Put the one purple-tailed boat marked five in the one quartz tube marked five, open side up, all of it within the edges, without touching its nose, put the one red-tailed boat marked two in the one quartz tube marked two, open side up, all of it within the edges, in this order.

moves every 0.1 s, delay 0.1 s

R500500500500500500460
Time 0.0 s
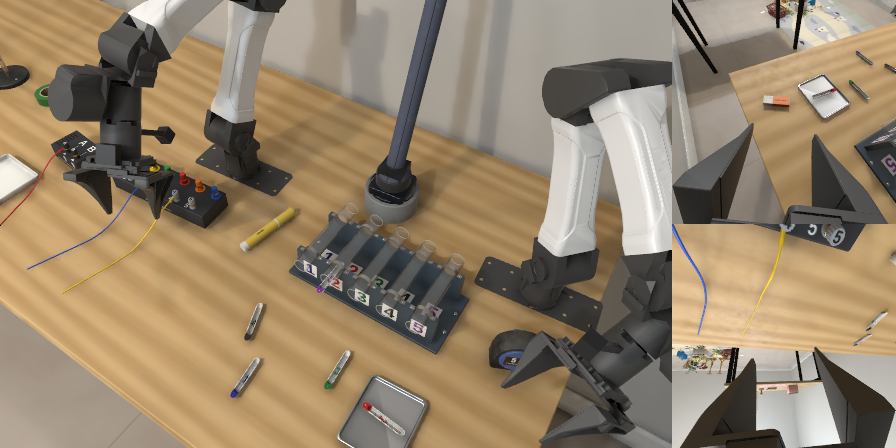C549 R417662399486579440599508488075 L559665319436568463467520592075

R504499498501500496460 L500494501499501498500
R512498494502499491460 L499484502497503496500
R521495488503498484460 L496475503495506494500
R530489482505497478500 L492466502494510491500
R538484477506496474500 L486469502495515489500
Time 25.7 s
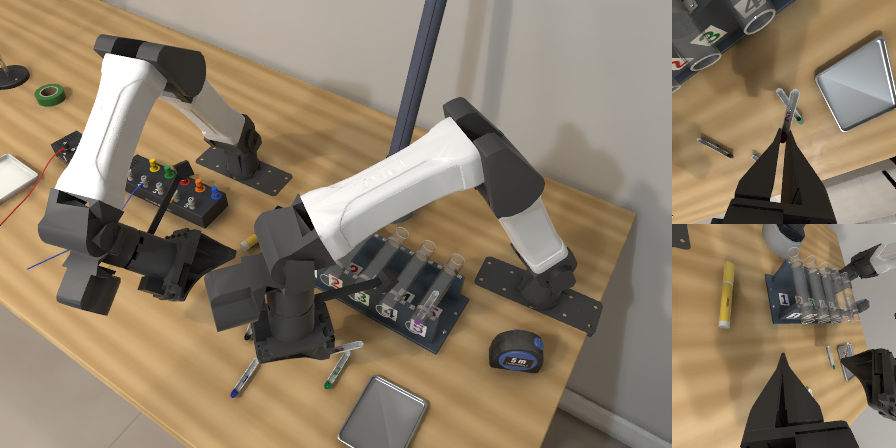C549 R462669384572569509566436460000 L492677348490599493525495403009

L486500519501466499500
L486500519501466499500
L486501519501466499500
L487501519501467499500
L489502519501469498500
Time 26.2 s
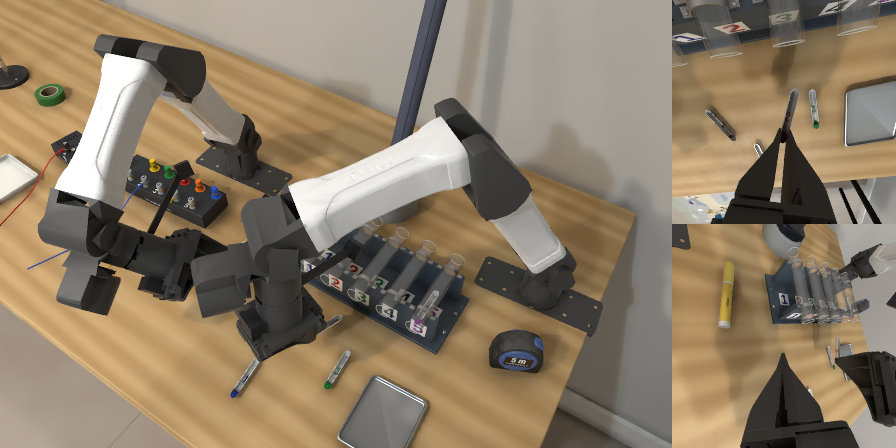C549 R462669384572569509566436460000 L487676354491599492557499418009

L491501520501472499500
L494496519500477502500
L496491517499483505500
L499490513498489505500
L502489509
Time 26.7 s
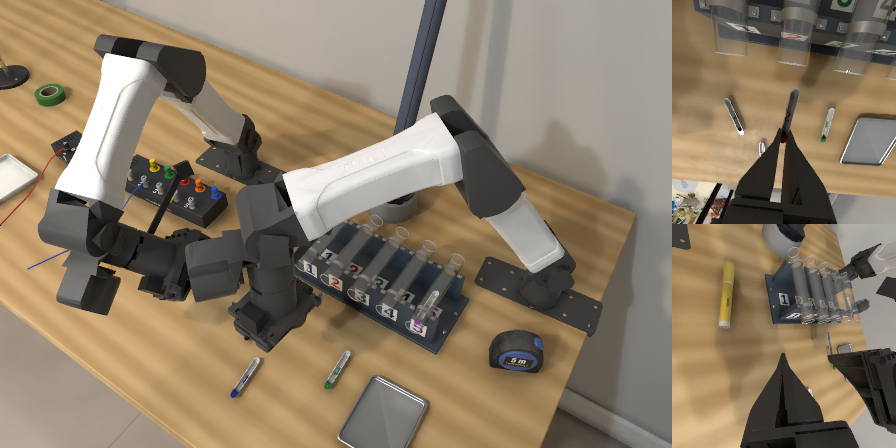C549 R462669384572569509566436460000 L483675361491599492578502437009

hold
hold
hold
L498492500
hold
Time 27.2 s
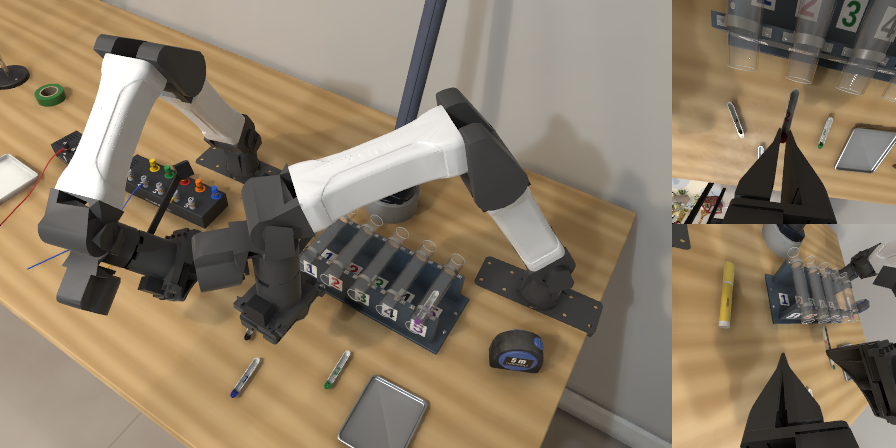C549 R462669384572569509566436460000 L484674363491599492581503441009

hold
L499492501
L500491503497499504500
L503491508
L507490513
L510490518496498505500
L512490522496498506500
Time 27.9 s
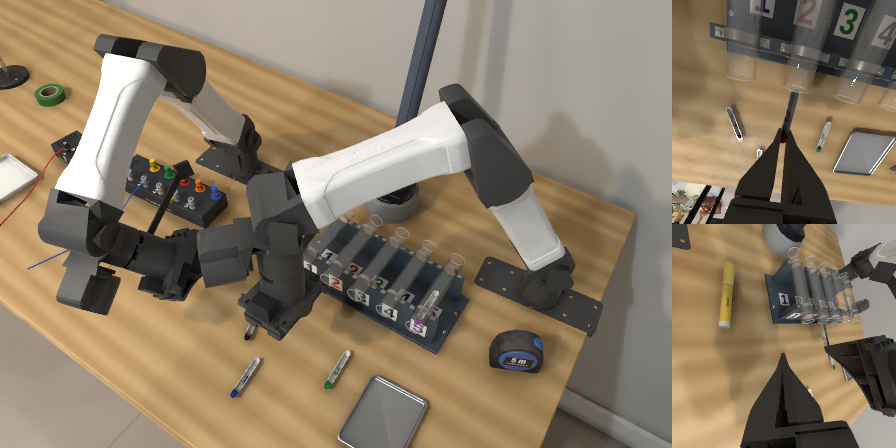C549 R462669384572569509566436460000 L485675365491599491581502441009

L513491523
L511493521
L506494516
L502496510
hold
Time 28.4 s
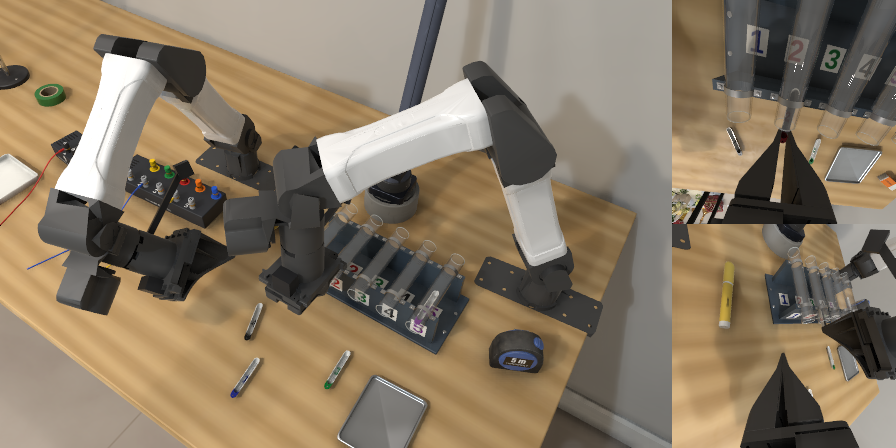C549 R462669384572569509566436460000 L491674374490599490581502441009

L498495501
hold
hold
hold
L498494499498499505515
hold
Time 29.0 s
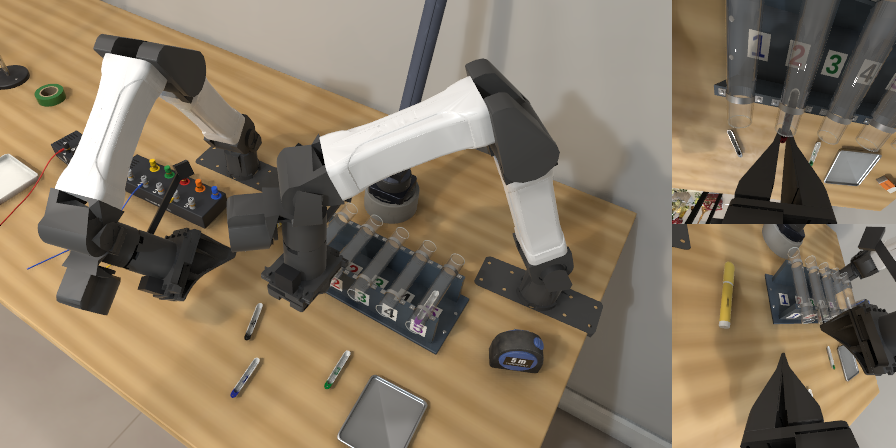C549 R462669384572569509566436460000 L491674375489599490581503442009

hold
L498493499498499504500
L498493497498500502500
L501493492498501498500
R504498499501500501500 L501484487499502499500
R515505485502501498500 L501468484501502504500
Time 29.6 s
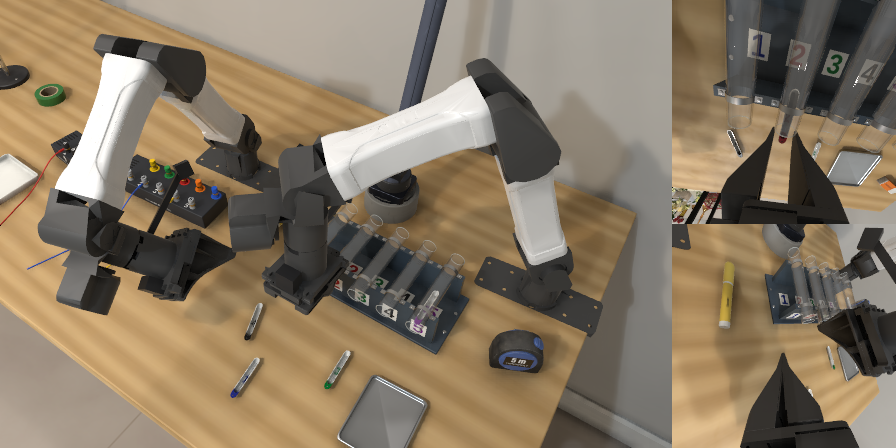C549 R462669384572569509566436460000 L492674375489599490581503442024

R530511471505502496500 L502460478501502510500
R547516459509503495500 L509462468499502517500
R561520452512504494500 L516460462497502523500
R570521452515504494500 L524463458493503527500
R568517458515505496500 L525468458490504529540
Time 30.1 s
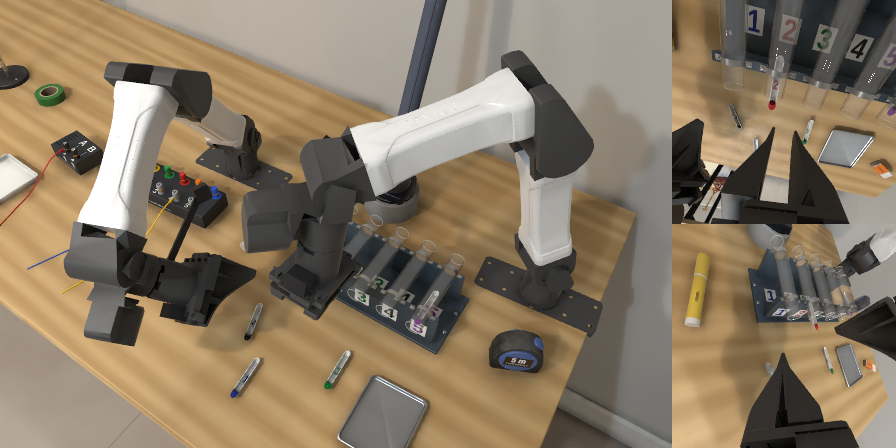C549 R471673377573567514565437457000 L493665366480597488581510442024

R562513466514504497500 L523473459487504529540
R551509479514503499500 L522477461485505529538
R538503492515502500500 L522478462482504529500
R525500500513501501500 L522480464480504527500
R515498503512502500500 L522482467478504525500
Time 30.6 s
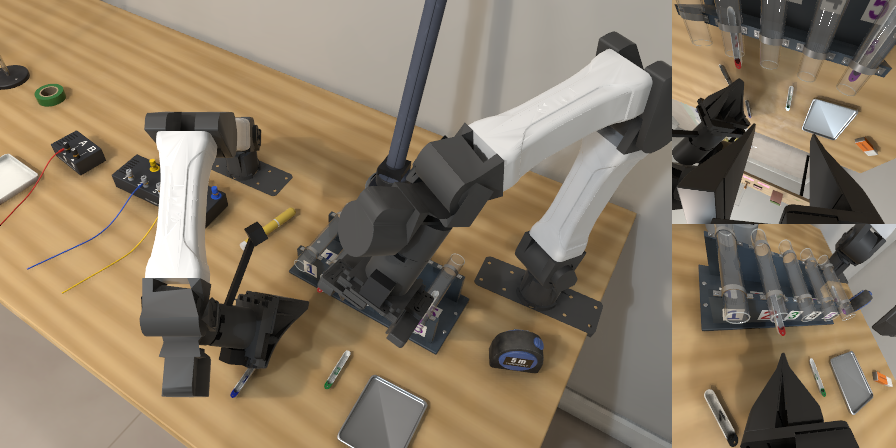C549 R493678367574563523565443449000 L509656350452583473577526441070

R508498504 L517484472479504522500
L511487478482504518500
L504490484486504513500
R504502500505501499500
L496494495
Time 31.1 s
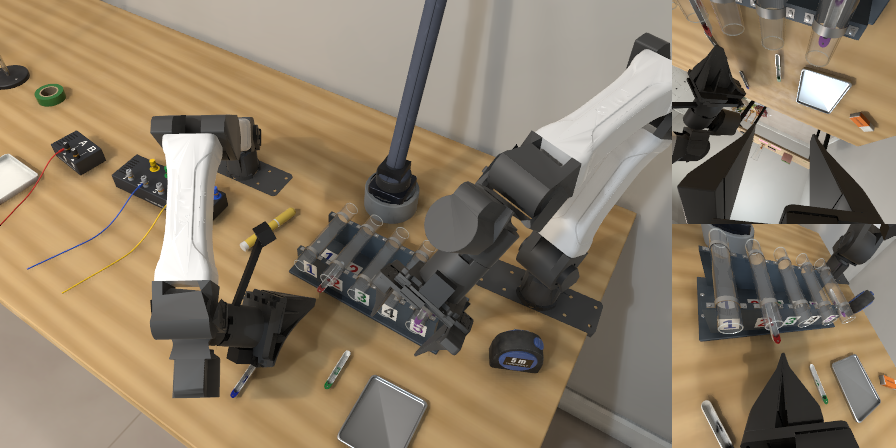C549 R495677368573563526565447446000 L517653341437566458572528436070

R504502500
hold
R503503503504499501500
R502504510505496505500
R503505516506494508500
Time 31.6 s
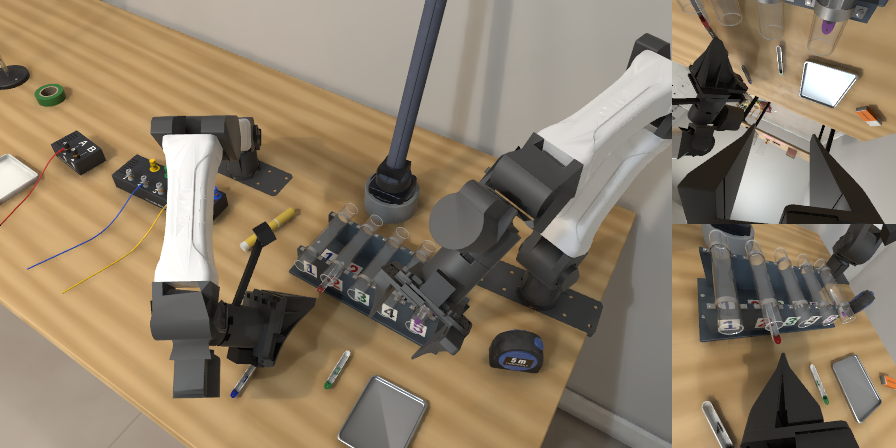C549 R495677368573563527565447446000 L516652340435563457570528434070

R506506521507491509500
R509505524508490510500
R510504526508490509500
R508503524508491508500
hold
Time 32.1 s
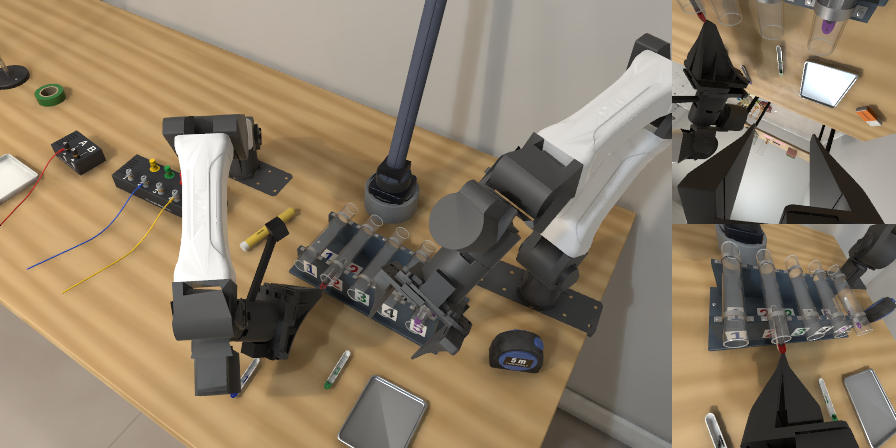C549 R497678372567566535572453449000 L516652340435563457570528434070

hold
hold
R498501510
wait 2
R503496509506500500500
R506492509507500498500
R509490512508500497500
R510490514509499498500
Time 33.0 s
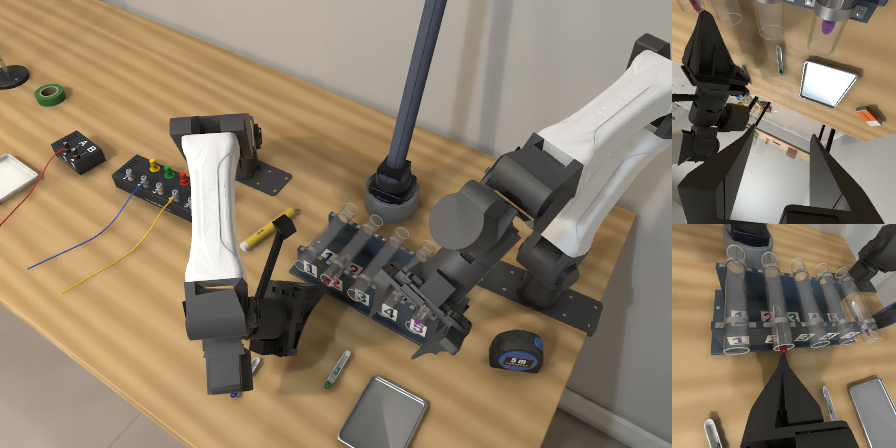C549 R499678374564567538575456451000 L516652340435563457570528434070

R508493518509497501500
R504497519509495504500
R502501516506495505500
R502504513504495505500
R503504513503495505500
hold
R502504513
hold
hold
R500500514506496504500
R499497515508497504500
R499497517509497504500
R500497518
R502500516506495505500
R504504514504495505500
R504504514503494505500
hold
R504504513
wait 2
R501501514506496504500
R499498515508497504500
R500497517
R501497518509496504500
R503501516506495505500
R505505513503494505500
R505506513502494505500
hold
R505506513
R505506513502494505500
hold
